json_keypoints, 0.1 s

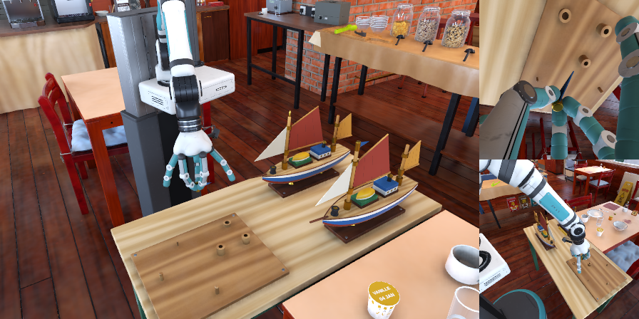R 517 -290 171, 22 -13 -97, 69 -68 25, 7, tips 0 -12 146, 91 -30 145, 6 8 146, -7 10 146, -91 -30 145. Base. Camera 1147 -763 713, -60 61 -51, 72 70 -2
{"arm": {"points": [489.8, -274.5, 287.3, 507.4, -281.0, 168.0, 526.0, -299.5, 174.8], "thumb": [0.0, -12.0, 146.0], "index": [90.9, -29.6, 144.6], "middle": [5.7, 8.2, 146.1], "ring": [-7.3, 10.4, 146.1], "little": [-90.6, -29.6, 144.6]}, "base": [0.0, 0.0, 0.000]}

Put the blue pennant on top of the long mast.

{"arm": {"points": [493.6, -231.6, 317.1, 515.3, -239.6, 199.0, 529.0, -253.2, 204.1], "thumb": [0.0, -0.3, 139.2], "index": [88.9, -28.6, 145.5], "middle": [-0.1, 0.9, 141.0], "ring": [-2.3, 0.4, 140.1], "little": [-88.7, -28.6, 144.6]}}
